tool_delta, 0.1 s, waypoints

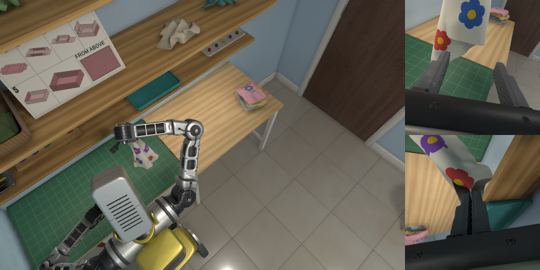R -369 1027 612, -18 85 50, -91 -33 24, 2. L -437 1266 451, 53 21 82, 84 0 -54, 60. Base. Camera 2303, -2 86 50, 100 3 0

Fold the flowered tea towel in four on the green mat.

R486498508506494514498 L504516529509500498500 B501500500
